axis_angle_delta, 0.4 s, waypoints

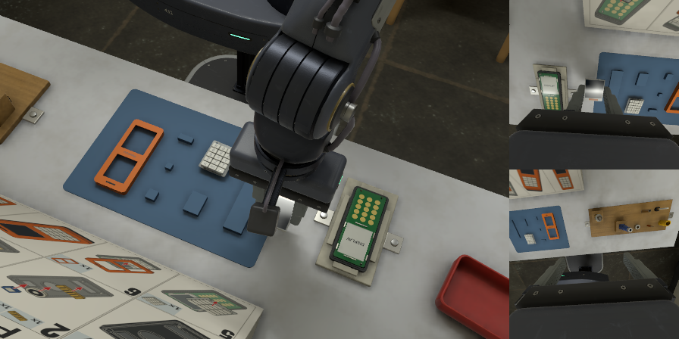R 427 -163 1075, 0 0 -100, 0 -100 0, 110. L 483 253 857, 0 0 -100, 1 -100 0, 35. Camera 735 313 1386, -47 -18 -87, -40 91 3

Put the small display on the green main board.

right position: 0.0 0.0 0.0; rotation: -0.25 -0.97 -0.01 0.1
left position: -1.3 8.4 -0.7; rotation: -0.90 0.43 -0.06 0.3; gripper: 3.0
